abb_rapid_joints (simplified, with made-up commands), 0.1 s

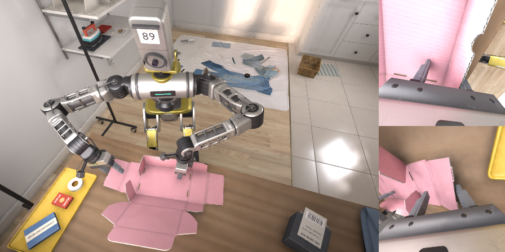R joints 68 71 -68 116 -80 74 53, 394 -226 36, 8 42 -90, -18 -89 -43, 65. L joints 100 32 -105 109 -82 71 -27, 396 70 15, -2 -13 -99, -98 18 0, 53. Torso joints 246. Base. Camera 834 91 850, -65 3 -76, 5 100 0
T_ROB_R: MoveAbsJ [68.4,71.1,-68.2,116.3,-80.4,73.8,53.3], v10, fine, tool0;
T_ROB_R: g_MoveTo 65.2;
T_ROB_L: MoveAbsJ [100.1,32.0,-105.5,108.6,-81.5,71.1,-26.6], v10, fine, tool0;
T_ROB_L: g_MoveTo 53.1;
Set_torso [245.8];
Set_base [0.0,0.0,0.0];

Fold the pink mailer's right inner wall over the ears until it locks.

T_ROB_R: MoveAbsJ [68.7,69.6,-68.2,115.9,-80.9,74.2,54.5], v60, fine, tool0;
T_ROB_L: MoveAbsJ [98.2,31.3,-106.4,106.6,-80.7,70.9,-28.3], v100, fine, tool0;
T_ROB_L: g_MoveTo 53.9;
Set_torso [244.6];
Set_base [-0.1,0.0,0.0];
